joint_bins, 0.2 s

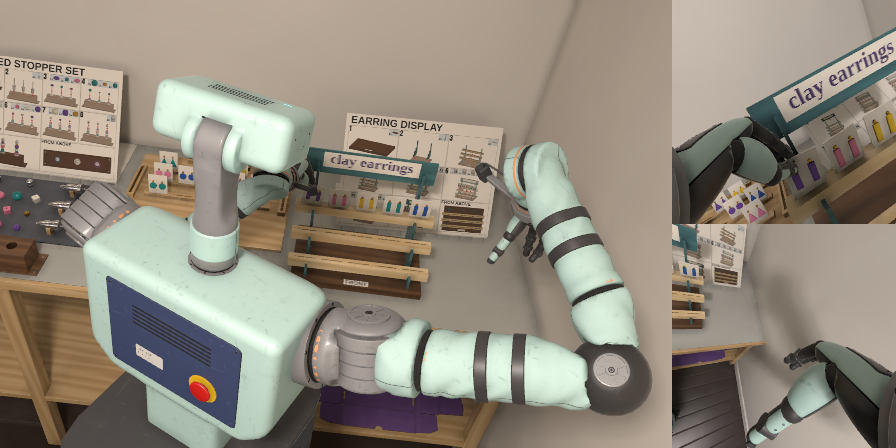R joints 77 103 -37 121 -125 128 -154, 358 -352 422, -23 13 -96, 84 -48 -27, 81, tips 13 -10 103, 18 89 104, 3 90 105. L joints 33 19 -21 112 21 -97 91, 567 142 204, 46 -19 -87, -84 -41 -36, 0, tips 12 -34 104, 17 -44 105, 3 -43 105. Torso joints 288. Base. Camera -461 -389 1089, 69 30 -65, 49 -87 11

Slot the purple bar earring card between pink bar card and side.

128 128 128 128 128 127 128 255 128 128 128 128 128 128 128 128 128 121 120 130 129 111 128 144 2 128 128 128 128 128 128 128 128 129 128 128 128 128
